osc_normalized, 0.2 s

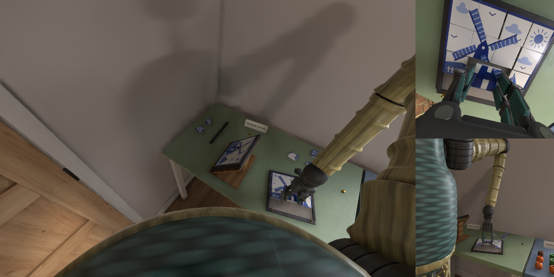R 389 -462 55, 0 0 -100, -40 -92 0, 49. Camera 126 -11 883, 63 -8 -77, -12 -99 0

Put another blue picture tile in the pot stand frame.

[-0.002, 0.008, -0.021, 0.000, 0.000, 0.000, 0.22]
